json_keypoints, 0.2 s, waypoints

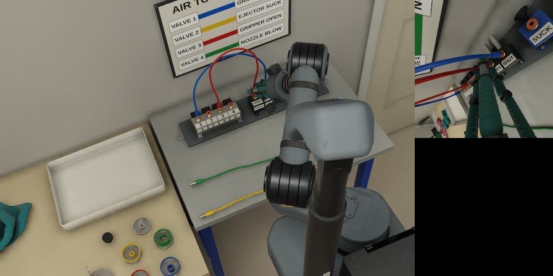R 694 -24 97, 66 30 -69, 4 -93 -37, 28. Base. Camera -339 367 1403, 57 -11 -81, -35 -93 -13
{"arm": {"points": [615.0, -60.3, 179.1, 693.4, -1.5, 105.7, 695.3, -46.1, 87.8]}, "base": [0.0, 0.0, 0.000]}

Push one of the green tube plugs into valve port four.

{"arm": {"points": [596.5, -63.2, 197.7, 674.3, -4.8, 123.4, 676.0, -49.4, 105.7]}, "base": [0.0, 0.1, 0.000]}
